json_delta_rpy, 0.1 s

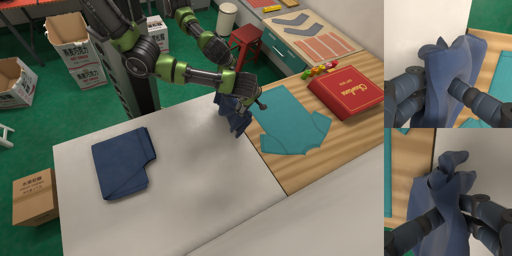R 549 132 214, 4 9 -99, -15 -98 -10, 4, tips 0 -9 141, 12 11 144, -12 13 145. L 385 202 214, 4 9 -99, 33 94 10, 3, tips 0 7 141, 12 -12 145, -12 -13 145. Base. Camera 666 -397 865, -30 40 -87, 74 67 5

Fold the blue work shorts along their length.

{"right": {"position": {"x": -3.3, "y": -8.1, "z": -7.5}, "rotation": {"roll": 0.4, "pitch": 0.0, "yaw": 0.0}, "grip": 0.00}, "left": {"position": {"x": -3.5, "y": -8.2, "z": -7.8}, "rotation": {"roll": 0.6, "pitch": -0.1, "yaw": 0.0}, "grip": 0.00}}
